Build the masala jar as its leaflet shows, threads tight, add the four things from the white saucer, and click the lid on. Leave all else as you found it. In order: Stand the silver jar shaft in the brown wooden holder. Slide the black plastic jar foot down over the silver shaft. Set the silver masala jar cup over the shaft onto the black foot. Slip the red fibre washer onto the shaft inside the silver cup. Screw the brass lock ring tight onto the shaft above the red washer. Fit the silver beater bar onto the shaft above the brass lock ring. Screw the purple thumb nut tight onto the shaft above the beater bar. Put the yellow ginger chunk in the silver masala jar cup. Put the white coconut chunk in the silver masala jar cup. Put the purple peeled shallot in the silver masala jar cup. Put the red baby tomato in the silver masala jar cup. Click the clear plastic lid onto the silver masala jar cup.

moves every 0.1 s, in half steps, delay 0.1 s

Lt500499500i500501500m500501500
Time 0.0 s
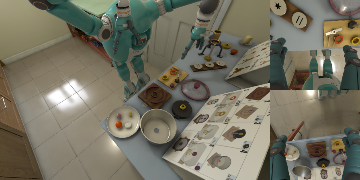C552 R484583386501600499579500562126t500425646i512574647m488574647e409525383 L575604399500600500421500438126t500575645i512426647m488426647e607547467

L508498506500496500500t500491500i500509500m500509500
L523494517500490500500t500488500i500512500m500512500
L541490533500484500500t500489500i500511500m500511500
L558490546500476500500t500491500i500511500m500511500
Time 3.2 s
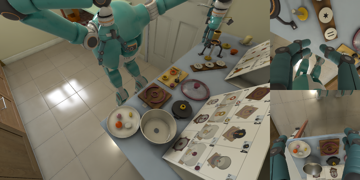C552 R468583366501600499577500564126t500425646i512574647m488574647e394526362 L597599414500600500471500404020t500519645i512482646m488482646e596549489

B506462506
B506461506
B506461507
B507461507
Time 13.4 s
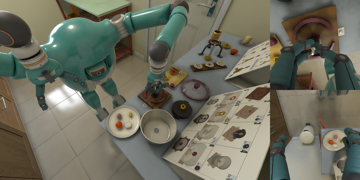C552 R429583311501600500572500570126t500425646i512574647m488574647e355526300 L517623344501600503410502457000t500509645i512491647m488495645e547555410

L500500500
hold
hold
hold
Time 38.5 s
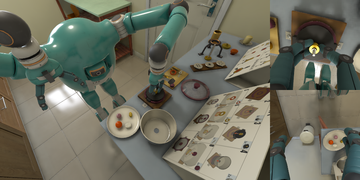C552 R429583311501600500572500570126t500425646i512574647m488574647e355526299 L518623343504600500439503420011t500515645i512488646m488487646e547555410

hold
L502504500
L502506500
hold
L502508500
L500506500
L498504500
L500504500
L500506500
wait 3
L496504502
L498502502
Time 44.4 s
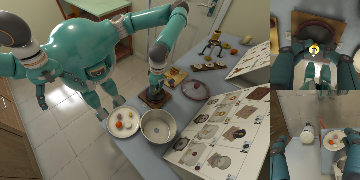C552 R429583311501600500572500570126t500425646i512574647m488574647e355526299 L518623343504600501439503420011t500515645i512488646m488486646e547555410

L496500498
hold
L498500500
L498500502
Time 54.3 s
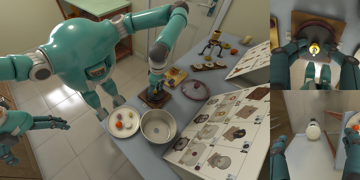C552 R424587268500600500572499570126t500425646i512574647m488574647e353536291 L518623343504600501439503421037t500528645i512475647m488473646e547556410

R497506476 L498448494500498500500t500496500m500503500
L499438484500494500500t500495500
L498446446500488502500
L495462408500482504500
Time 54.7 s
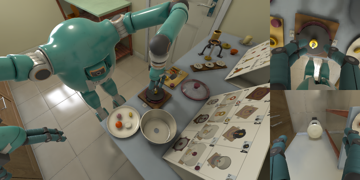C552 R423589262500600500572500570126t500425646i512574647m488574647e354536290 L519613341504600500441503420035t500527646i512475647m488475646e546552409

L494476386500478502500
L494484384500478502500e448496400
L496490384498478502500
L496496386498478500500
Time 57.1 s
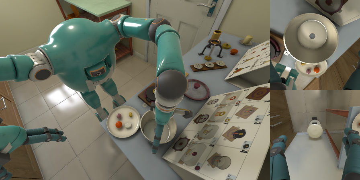C552 R423589262500600500572500570126t500425646i512574647m488574647e354536290 L517610292500600500470500405126t500601627i512398629m488398629e520557367

L498502508500508500500
L498508510500510500500
L498514510500510502500
L498520508
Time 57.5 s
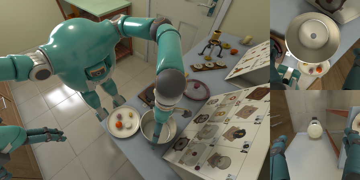C552 R423589262500600500572500570126t500425646i512574647m488574647e354536290 L516611294500600500465500406126t500592634i512409636m488408635e522557368

L500524504500504500500m500501500
L500526500
L500526500
L500520500
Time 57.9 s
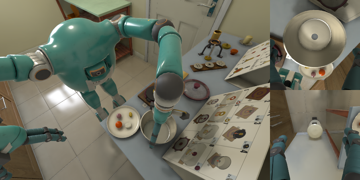C552 R423589262500600500572500570126t500425646i512574647m488574647e354536290 L516616295500600500462500408126t500592634i512409636m488410636e524559369

L500512500
hold
hold
L500500500
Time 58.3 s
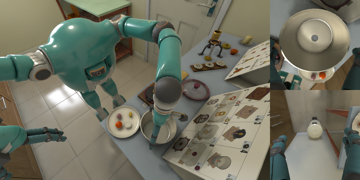C552 R423589262500600500572500570126t500425646i512574647m488574647e354536290 L516619295500600500462500408126t500592634i512409636m488410636e524560369

hold
Lt500493505i500509506m500506505
Lt500488508i500514509m500511508
Lt500488508i500514509m500511508
Lt500489507i500513507m500513508
Lt500493504i500500499m500513505
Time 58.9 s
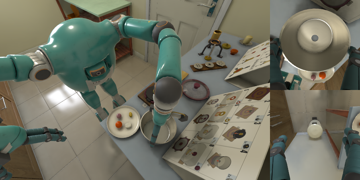C552 R423589262500600500572500570126t500425646i512574647m488574647e354536290 L516619295500600500462500408126t500582641i512420643m488419643e524560369

Lt500500499i500503501m500502501
Lt500493503i500507503m500505502
Lt500486505i500513505m500509503
Lt500483507i500514506m500513505
Lt500482507i500515506m500513505
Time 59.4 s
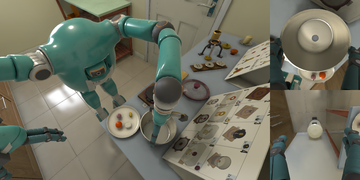C552 R423589262500600500572500570126t500425646i512574647m488574647e354536290 L516618295500600500462500408126t500582641i512421644m488421644e524560369

hold
L500502500
Li500514505
L500500500
L500494500
L500478504
L500450512500502500500
L501430528500506500500
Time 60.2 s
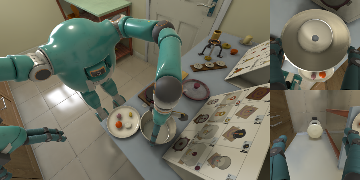C552 R423589262500600500572500570126t500425646i512574647m488574647e354536290 L516617295500600500462500408126t500581642i512422644m488422644e524559370

L504424556500508500500
L507430580500510500500
L507444596500510500500
L506458604500510500500e549464594
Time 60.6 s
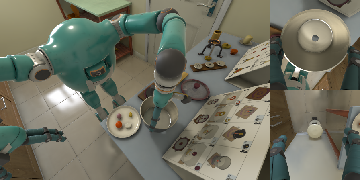C552 R423589262500600500572500570126t500425646i512574647m488574647e354536290 L517604304500600500458500409126t500581642i512422644m488422644e530551379

L506468608500510502500
L506476610500510502500
L508490612500510500500
L507506596502508500500t500482507m500511504
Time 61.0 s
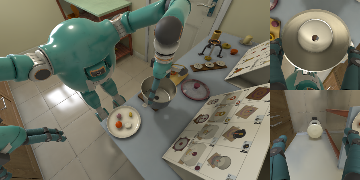C552 R423589262500600500572500570126t500425646i512574647m488574647e354536290 L518595329500600499450499413126t500581642i512422644m488422644e540545400

L504526562502506502500
L501536528
L500532508
L500520502
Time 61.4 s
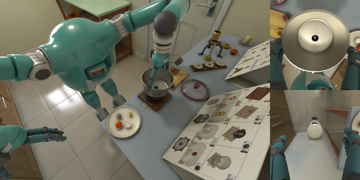C552 R423589262500600500572500570126t500425646i512574647m488574647e354536290 L519599343500600499446499416126t500581642i512422644m488422644e545547414

L500508500
hold
hold
hold
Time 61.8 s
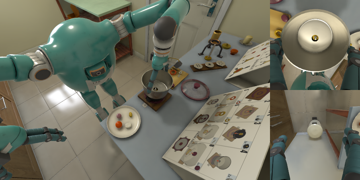C552 R423589262500600500572500570126t500425646i512574647m488574647e354536290 L519602344499600499446499416126t500581642i512422644m488422644e546549414

L498500500
L496502498498500498500
L498506498
L498510500
L500510500
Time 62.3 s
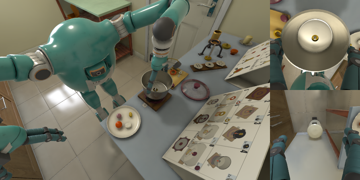C552 R423589262500600500572500570126t500425646i512574647m488574647e354536290 L519603343500600498446499416126t500581642i512422644m488422644e546549414

L500510500
L500510500
L500510500
L500510500
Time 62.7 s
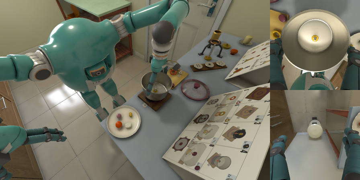C552 R423589262500600500572500570126t500425646i512574647m488574647e354536290 L519605343500600498446499416126t500581642i512422644m488422644e546550414

L500510500
L500510500
L500510500
L500510500e500500500
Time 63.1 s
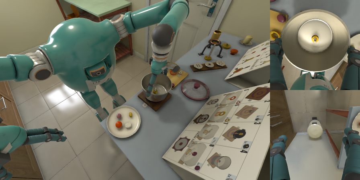C552 R423589262500600500572500570126t500425646i512574647m488574647e354536290 L519608343500600498446499416126t500581642i512422644m488422644e547551413

Re500504496 L500508500e498496500
L500498500e500500500
hold
hold
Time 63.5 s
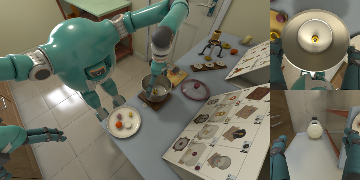C552 R423589262500600500572500570126t500425646i512574647m488574647e354537290 L519609343501600499446499416126t500581642i512422644m488422644e546551413

hold
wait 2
L500500502t500486505i500510504m500508503
Lt500495502i500503501m500503501
L500500500t500501500i500499500m500499500
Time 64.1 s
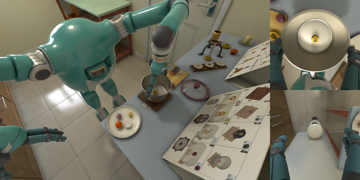C552 R423589262500600500572500570126t500425646i512574647m488574647e354537290 L519609343500600499446499416126t500581642i512422644m488422644e547551413

Lt500502499i500498499m500498499
Lt500503498i500497498m500497498
Lt500504497i500496497m500496497
Lt500509494i500491494m500491494
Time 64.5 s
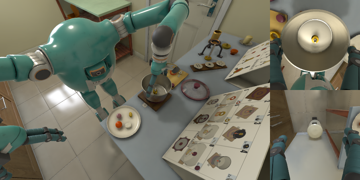C552 R423589262500600500572500570126t500425646i512574647m488574647e354537290 L519609343500600499446499416126t500583641i512419643m488419643e547551413

Lt500507495i500493495m500493495
L500492500t500504497i500495496
L500484500
L500476500
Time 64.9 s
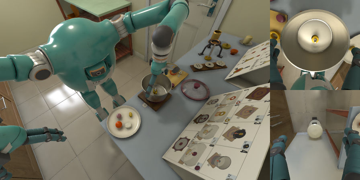C552 R423589262500600500572500570126t500425646i512574647m488574647e354537290 L519608343500600498446499416126t500591636i512412638m488412638e547551414

L500470500
L500470500
L500476500t500499500
L500488500
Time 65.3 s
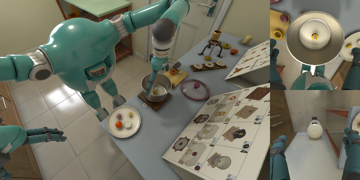C552 R423589262500600500572500570126t500425646i512574647m488574647e354537290 L519602343500600498446499416126t500591636i512411637m488411637e546549414

hold
hold
hold
L508490514500488500500t500494505i500508506m500508506
L521482529500474500500t500490507i500512508m500512508
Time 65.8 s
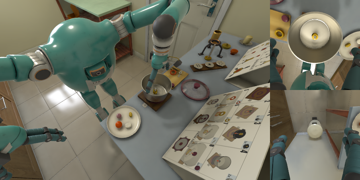C552 R423589262500600500572500570126t500425646i512574647m488574647e354537290 L519601343500600498446499416126t500590636i512411637m488411637e546548414

L538484553500458500500t500490507i500512508m500512508
L553494572502446500500t500488507i500513506m500513506
L563504586502438500500t500490504i500513503m500513503
L567514592502432502500t500491503i500512502m500512502e498506606
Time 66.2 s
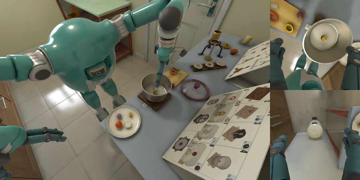C552 R423589262500600500572500570126t500425646i512574647m488574647e354537290 L526598354501600499472499404126t500579643i512423645m488423645e547548426

L567524592500428502500t500493500i500512500m500513500
L565532590500430500500t500495500i500512500m500511500
L561548586502430500500t500495500i500511500m500511500
L557560578502430500500t500490500i500512500m500511500
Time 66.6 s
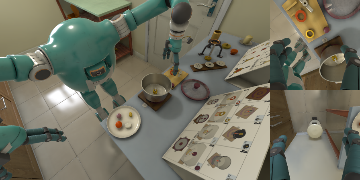C552 R423589262501600500572500570126t500425646i512574647m488574647e354537290 L540603373500600499524499403113t500569646i512439647m488440647e545551448

L544574560502434500500t500490500i500512500m500511500
L531578541500442500500t500490500i500512500m500511500
L515562521500460500500t500491500i500512500m500511500
L504538508500478500500t500491500i500512500m500512500
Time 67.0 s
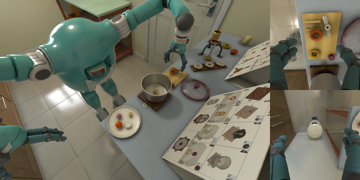C552 R423589262500600500572500570126t500425646i512574647m488574647e354537290 L549616386500600500563500422092t500559646i512451647m488450647e542556461

L500518500t500491500i500512500m500512500
Lt500490500i500505500m500505500
Lt500490500i500505500m500505500
Lt500490500m500503500
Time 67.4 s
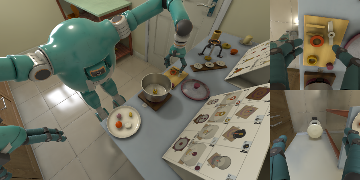C552 R423589262500600500572500570126t500425646i512574647m488574647e354537290 L550623388500600500574500432068t500549646i512465647m488464647e542557462

Lt500490500
L502500500502500498500t500500499
L502504498506500496500t500495499i500507499m500507499
L502506494508500492500t500495500i500502500m500503500
